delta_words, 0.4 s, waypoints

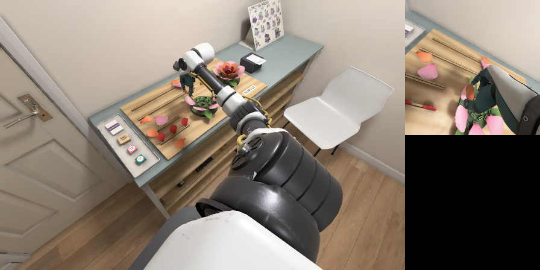R -75 534 668, -2 99 -17, -57 13 81, 26, tips 15 19 124, 15 75 125, 6 44 71, -10 40 63, -22 39 57. Base. Head -53 53. Camera 691, 0 80 60, 100 0 0

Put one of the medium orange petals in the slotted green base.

R right 46 down 17 away 10 tipnear 4 ccw 7 tipleft 17 close 4t500503500i500498500m500500500r500500500l500500500 B500500500
